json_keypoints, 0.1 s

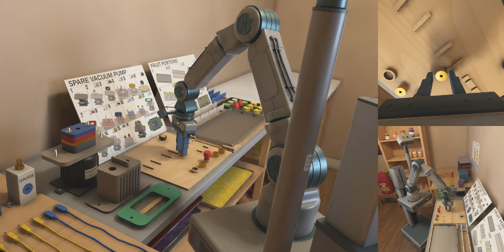R 538 69 33, -1 0 -100, 100 0 -1, 35. Base. Camera -482 594 563, 82 -44 -35, -44 -89 9
{"arm": {"points": [539.2, 68.6, 152.6, 510.6, 68.8, 32.9, 566.1, 68.8, 32.4]}, "base": [0.0, 0.0, 0.000]}

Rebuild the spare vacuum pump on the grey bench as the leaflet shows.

{"arm": {"points": [539.0, 68.3, 147.6, 510.7, 68.8, 27.7, 566.1, 68.7, 27.4]}, "base": [0.1, 0.0, 0.000]}
